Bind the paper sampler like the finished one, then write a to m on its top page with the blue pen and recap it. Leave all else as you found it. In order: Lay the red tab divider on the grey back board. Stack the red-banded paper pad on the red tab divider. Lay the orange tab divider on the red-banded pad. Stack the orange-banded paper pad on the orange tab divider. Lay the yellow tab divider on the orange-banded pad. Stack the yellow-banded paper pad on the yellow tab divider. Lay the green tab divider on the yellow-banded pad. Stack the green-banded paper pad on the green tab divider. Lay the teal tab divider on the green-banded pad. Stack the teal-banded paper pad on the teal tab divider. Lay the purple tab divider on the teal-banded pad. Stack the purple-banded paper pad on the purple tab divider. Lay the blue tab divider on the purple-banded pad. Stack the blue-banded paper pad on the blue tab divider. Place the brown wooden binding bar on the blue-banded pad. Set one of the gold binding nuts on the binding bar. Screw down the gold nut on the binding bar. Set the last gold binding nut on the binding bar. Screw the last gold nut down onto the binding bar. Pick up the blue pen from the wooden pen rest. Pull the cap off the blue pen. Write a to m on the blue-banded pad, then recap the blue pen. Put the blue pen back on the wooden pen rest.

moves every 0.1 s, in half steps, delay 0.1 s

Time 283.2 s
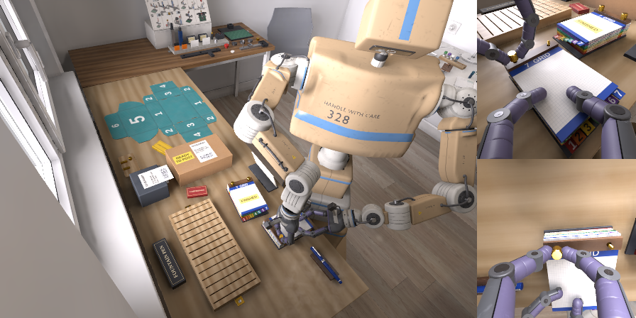C546 R553717368500600500469500595008t500488645i500512646e521624403 L573720382414549513515500599023t500520646i500480647e686674385

R502496501500614500500e504494499
R502496501500614500500t500509496i500486494
R502496501500614500500e505500496
R502496501500614500500t500509496i500487494e504496499
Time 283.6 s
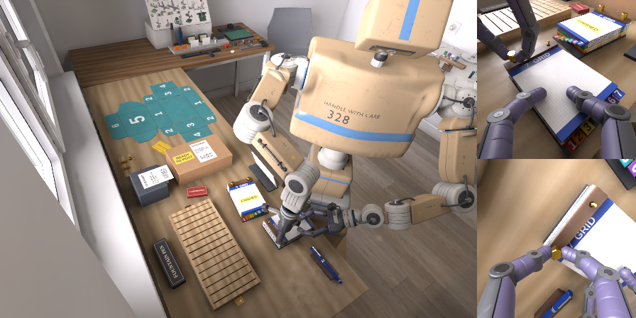C546 R553717368501600500552500586008t500487645i500512646e520625404 L573720382414549513515500599024t500520646i500480647e686674384

R502496501500616500500i500487495e502502499
R502496501500616500500e505500496
R502496501500612500500 Lt500503501
R502496501500614500500e505500496
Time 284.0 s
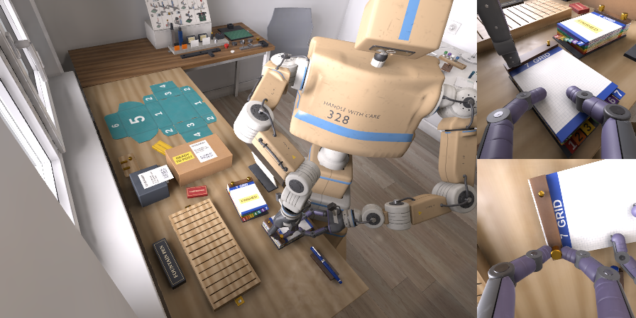C546 R553717368500600500599500517008t500487645i500512646e521624403 L573720382414549513515499599024t500520646i500480647e686674384

R500496500500616500500i500489495 L503510503
R500496500500616500500t500509496e502500499
R501496502500614500500t500509497e504490499 Lt500503500
R501496502501614502500i500490496
